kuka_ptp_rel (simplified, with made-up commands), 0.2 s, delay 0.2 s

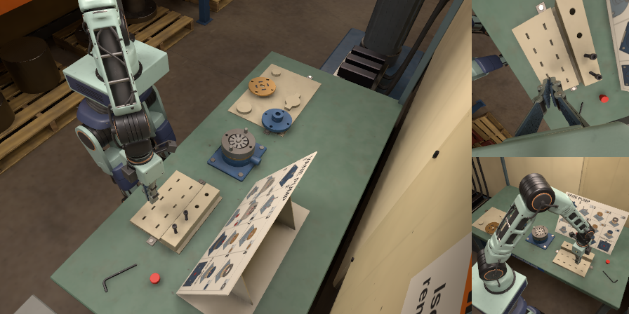R joints 41 31 2 116 -2 33 -117, 370 -274 88, 1 0 -100, 98 -18 1, 3. Torso joints 439. Base. Camera 809 -616 924, -29 55 -78, 86 51 4

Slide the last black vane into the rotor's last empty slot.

PTP_REL {A1 -5.95, A2 -2.20, A3 -1.78, A4 1.88, A5 1.26, A6 0.47, A7 11.60}
GRIP(0.0)
